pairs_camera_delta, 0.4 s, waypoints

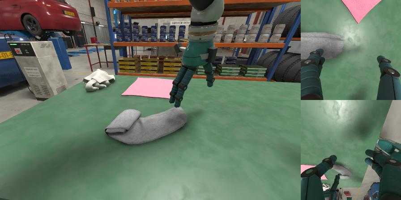R 341 -14 174, -30 83 47, -8 47 -88, 70, tips 0 -44 145, 12 43 147, -12 43 147. L 134 -27 357, 12 78 61, 86 -39 33, 126, tips 0 75 145, 12 -74 147, -12 -74 147. Base. Head 6 29. Camera 1059, 0 -88 -48

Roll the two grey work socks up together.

R: position x=+0 y=-1 z=+0 rotation rx=+0.1 ry=+0.0 rz=+0.0 grip=-1 thumb thumb_x=+0 thumb_y=+0 thumb_z=+0 index index_x=+0 index_y=+0 index_z=+0 middle middle_x=+0 middle_y=+0 middle_z=+0 | L: position x=-42 y=+14 z=-19 rotation rx=-10.5 ry=-0.8 rz=+9.8 thumb thumb_x=+0 thumb_y=+0 thumb_z=+0 index index_x=+0 index_y=+0 index_z=+0 middle middle_x=+0 middle_y=+0 middle_z=+0
